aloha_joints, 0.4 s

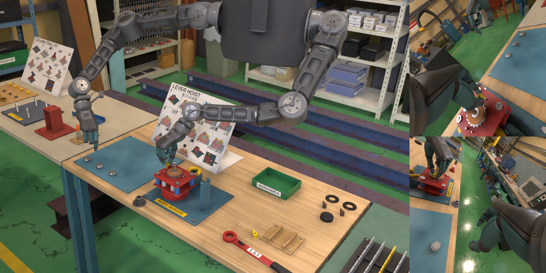R joints 8 81 -37 81 127 -43 -78, 436 -530 174, 0 0 -100, 70 72 0, 26, tips 15 18 124, 15 76 125, 6 43 74, -10 40 66. L joints 42 -7 -88 75 16 -58 46, 372 -250 131, -1 1 -100, -70 71 1, 2, tips 16 -35 124, 16 -59 125, 6 -45 63, -10 -43 56. Torso joints 607. Base. Camera 1581 371 947, -83 -32 -46, -37 93 2
[0.726, -0.126, -1.539, 1.314, 0.277, -1.018, 0.809, 0.02, 0.016, -0.035, 0.124, 0.016, -0.059, 0.125, 0.006, -0.045, 0.063, -0.010, -0.043, 0.056, 0.136, 1.407, -0.648, 1.413, 2.223, -0.742, -1.353, 0.27, 0.015, 0.018, 0.124, 0.015, 0.076, 0.125, 0.006, 0.043, 0.074, -0.010, 0.040, 0.066, 0.607, 0.000, 0.000, 0.000]

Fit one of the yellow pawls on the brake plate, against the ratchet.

[0.718, -0.124, -1.542, 1.305, 0.268, -1.005, 0.812, 0.00, 0.016, -0.043, 0.121, 0.018, -0.050, 0.123, 0.006, -0.045, 0.063, -0.010, -0.042, 0.056, 0.136, 1.407, -0.648, 1.413, 2.223, -0.743, -1.354, 0.28, 0.015, 0.018, 0.124, 0.015, 0.076, 0.125, 0.006, 0.043, 0.075, -0.010, 0.040, 0.066, 0.607, 0.000, 0.000, 0.000]
